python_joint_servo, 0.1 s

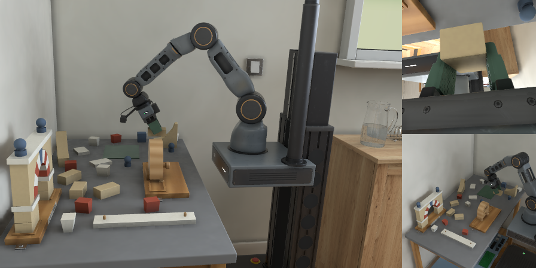R joints 17 30 103 -8 75 -12, 407 -130 133, -49 0 -87, -1 -100 0, 40. Torso joints 466. Base. Camera 504 1375 510, -18 -95 -25, -98 17 5
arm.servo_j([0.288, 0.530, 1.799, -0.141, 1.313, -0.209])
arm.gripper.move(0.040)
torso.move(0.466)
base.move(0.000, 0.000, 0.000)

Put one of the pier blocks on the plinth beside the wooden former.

arm.servo_j([0.163, 0.420, 1.823, -0.157, 1.404, -0.255])
arm.gripper.move(0.030)
base.move(0.000, 0.000, 0.001)
